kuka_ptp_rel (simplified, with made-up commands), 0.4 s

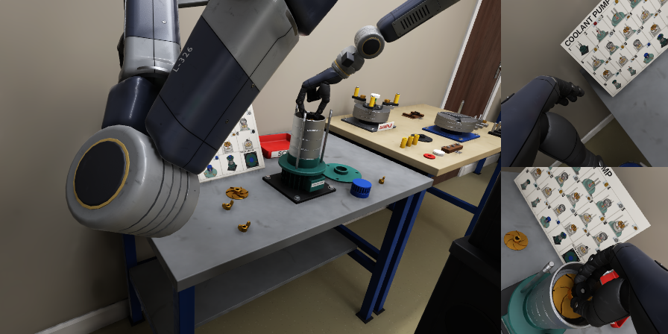R joints 36 103 -131 94 85 -13 25, 520 -130 241, -1 0 -100, 77 64 -1, 17, tips 16 32 124, 25 63 125, 6 64 125, -10 41 57, -21 41 51. L joints 92 41 -67 127 47 -94 8, 383 330 336, 0 0 -100, -100 0 0, 96, tips 15 12 123, 21 -106 124, 4 -106 125, -13 -107 122, -28 -104 102. Torso joints 708. Base. Camera -222 424 491, 80 -40 -43, -41 -91 8

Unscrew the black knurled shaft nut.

R: PTP_REL {A1 7.40, A2 -10.73, A3 14.19, A4 -4.74, A5 17.65, A6 -14.04, A7 -39.99}
R: GRIP(2.4)
R: SET_thumb({thumb_x -1.1, thumb_y -10.6, thumb_z 4.3})
R: SET_index({index_x 0.6, index_y 4.8, index_z 2.0})
R: SET_middle({middle_x -0.4, middle_y 4.8, middle_z 2.0})
R: SET_ring({ring_x 0.8, ring_y 1.3, ring_z -0.5})
R: SET_little({little_x -0.4, little_y 1.2, little_z -0.9})
L: PTP_REL {A1 -0.82, A2 0.99, A3 1.06, A4 -0.06, A5 0.90, A6 -0.52, A7 0.67}
SET_torso({t1 -4.7})
